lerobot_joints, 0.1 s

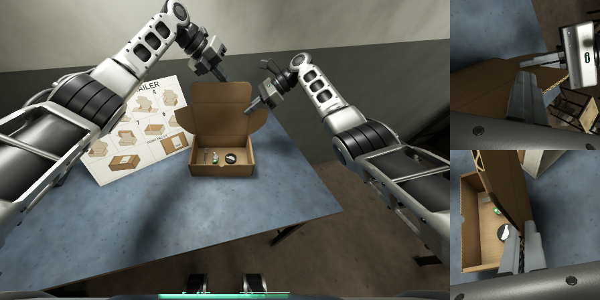R joints 65 13 -31 45 79 -93 -71, 596 -86 196, -4 71 -71, 100 0 -5, 2. L joints 82 4 -46 40 83 -86 6, 618 -8 294, 7 -64 -76, -42 -71 56, 0. Torso joints 448. Base. Head 0 49. Camera 118 0 518, 66 0 -75, 0 -100 0
{"right_j1.pos": 65.5, "right_j2.pos": 12.8, "right_j3.pos": -31.0, "right_j4.pos": 44.6, "right_j5.pos": 78.7, "right_j6.pos": -93.5, "right_j7.pos": -70.7, "right_grip.pos": 2, "left_j1.pos": 81.6, "left_j2.pos": 4.4, "left_j3.pos": -46.4, "left_j4.pos": 40.3, "left_j5.pos": 83.2, "left_j6.pos": -85.7, "left_j7.pos": 6.4, "left_grip.pos": 0, "t1.pos": 447.6, "forward.pos": 0.0, "left.pos": 0.0, "turn_left.pos": 0.0, "pan.pos": -0.1, "tilt.pos": 48.6}

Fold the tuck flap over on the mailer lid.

{"right_j1.pos": 65.4, "right_j2.pos": 12.8, "right_j3.pos": -31.0, "right_j4.pos": 44.6, "right_j5.pos": 78.7, "right_j6.pos": -93.4, "right_j7.pos": -70.6, "right_grip.pos": 0, "left_j1.pos": 77.2, "left_j2.pos": 9.2, "left_j3.pos": -46.6, "left_j4.pos": 54.7, "left_j5.pos": 82.5, "left_j6.pos": -85.5, "left_j7.pos": 11.1, "left_grip.pos": 0, "t1.pos": 447.5, "forward.pos": 0.0, "left.pos": 0.0, "turn_left.pos": 0.0, "pan.pos": 0.1, "tilt.pos": 48.6}
